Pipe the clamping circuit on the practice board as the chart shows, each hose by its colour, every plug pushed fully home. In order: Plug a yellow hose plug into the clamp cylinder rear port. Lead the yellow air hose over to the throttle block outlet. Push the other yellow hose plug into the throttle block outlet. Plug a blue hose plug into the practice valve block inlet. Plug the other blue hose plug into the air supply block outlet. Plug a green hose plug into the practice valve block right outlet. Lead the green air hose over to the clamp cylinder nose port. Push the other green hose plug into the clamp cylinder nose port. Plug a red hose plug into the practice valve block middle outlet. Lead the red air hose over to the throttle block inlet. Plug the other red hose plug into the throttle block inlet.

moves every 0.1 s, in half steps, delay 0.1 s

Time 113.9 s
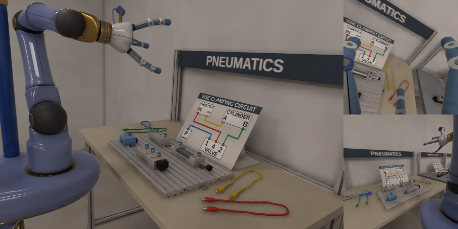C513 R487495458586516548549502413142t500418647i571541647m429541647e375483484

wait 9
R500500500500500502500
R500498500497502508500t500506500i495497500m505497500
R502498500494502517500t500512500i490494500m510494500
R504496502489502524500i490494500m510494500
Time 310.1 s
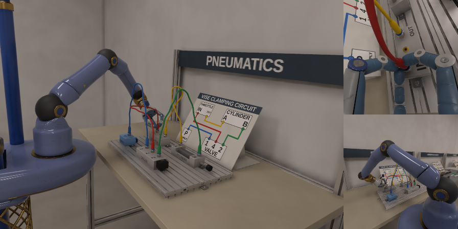C513 R488596573555561443429570507009t500487631i520500632m495500626e427511548

hold
R502506500
R500502500
R500498500
R500498500
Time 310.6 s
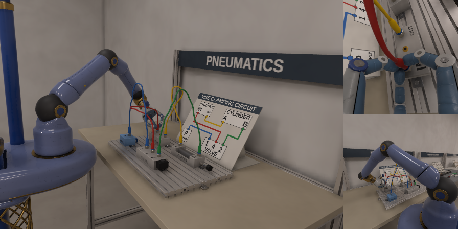C513 R488596573554561443428570507009t500488632i520501632m495501626e427510548

R500498500
Ri470492478m513494488
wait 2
Rt500508494i483494490m507496494
Rt500501500i499500500m501500500
Rt500499500i500500501m499500500
R500500498t500498499i501501500m498501500
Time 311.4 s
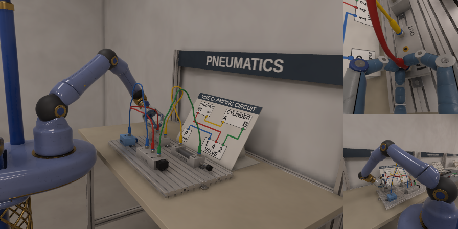C513 R488595573555561443428570507008t500488632i520502633m495502627e427510548

Rt500498500i501501500
Rt500497499i502501499m497502500
Rt500489501i505507499m490506503
Rt500482500i509512499m484510504
Rt500478502i511514506m480512507
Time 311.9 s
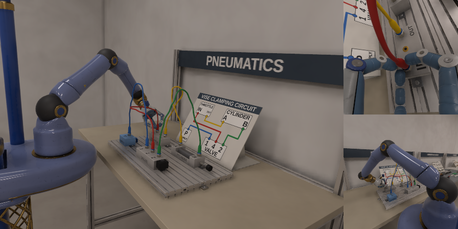C513 R488595573554562443428570507017t500484632i523504633m491504627e427510548

Rt500485506i509511511m480512512
Rt500485514i512511513m481512516
Rt500490512m486509513
Ri504504504m484511511
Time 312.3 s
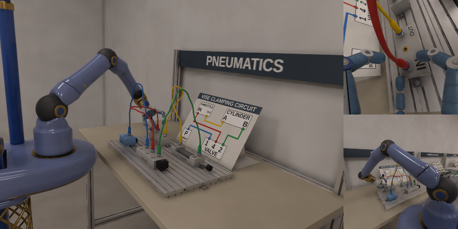C513 R488595573555562443429570507057t500461639i536519642m474514637e427509548

Rt500498502m481513508
Rt500499501m477515508
Rt500500499m474517507
Rt500500499m471519505
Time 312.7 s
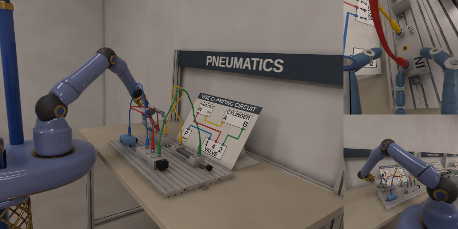C513 R487594573555562444428569507064t500455647i540523646m474514643e426509547

Rm469521504
R506510497m466523502
R500504504m465524501
R493494513m463525500
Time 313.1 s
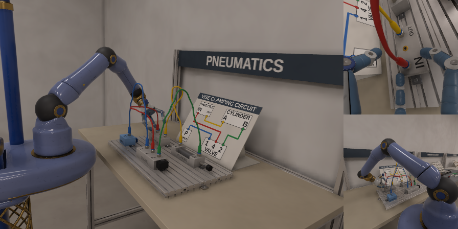C513 R487593573555562444428569507065t500455646i540523646m473514646e426508547

R483484522500500500500m465525498
R467462530504500500500m504498499
R456452534508502503500m519488500
R448448538517502506500m521486500
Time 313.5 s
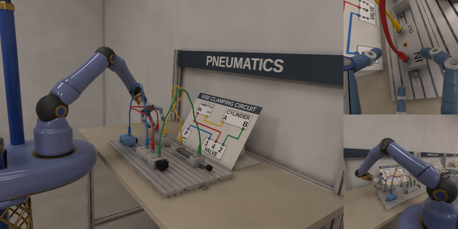C513 R483589577555563445428569508093t500455646i540523646m439537646e424507548

R439442544527502509500
R429436545536502514500m506496500
R423436545542502517500
R420440542547504519500
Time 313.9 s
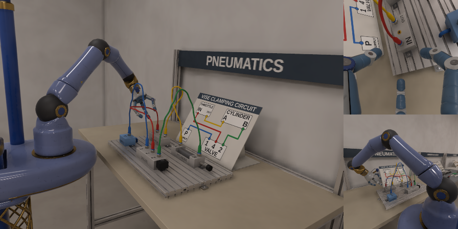C513 R471578587550575457424562521076t500455646i540523646m459524646e418499542

R422446538549504518500
R423452531551504520500
R425456527551504520500
R424460525549504520500
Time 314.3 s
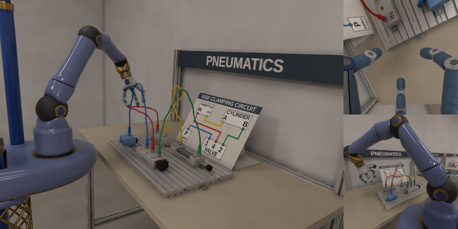C513 R454567596539591485419542540075t500455646i540523646m461523647e412487529

R424464525549504522500
R430468520547504523500
R435470516545504521500
R441474515540502517500
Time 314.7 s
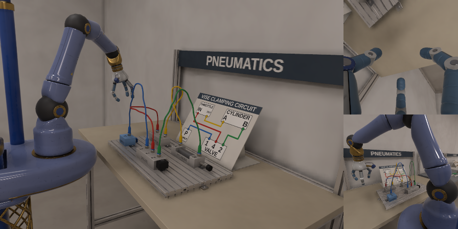C513 R438560602526595516416514553075t500455646i540523646m461523647e405478515

R449480512534502516500
R457484509528502515500
R465488508524502511500
R477490507517500508500
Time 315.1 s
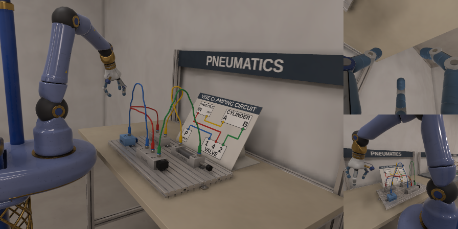C513 R426555605517590539417491555075t500455646i540523646m461523647e398475505

R488496503509500505500
R498500500
hold
hold
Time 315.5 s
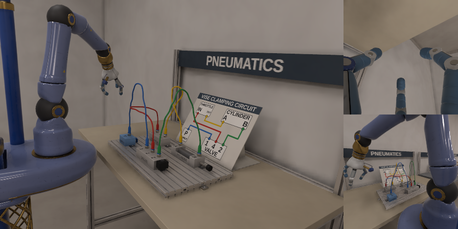C513 R423554606514588546417484554075t500455646i540523646m461523647e396474502

hold
hold
hold
hold
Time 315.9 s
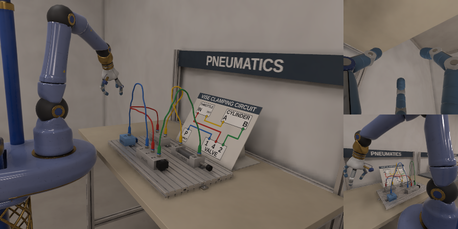C513 R423554606513588546417484554075t500455646i540523646m461523647e396474502

hold
hold
hold
hold
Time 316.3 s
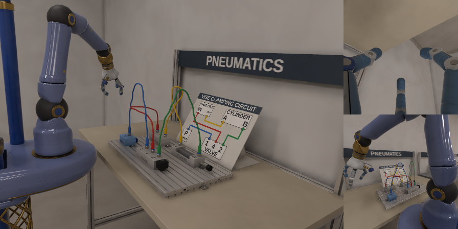C513 R423554606513588546417484554075t500455646i540523646m461523647e396474502

done
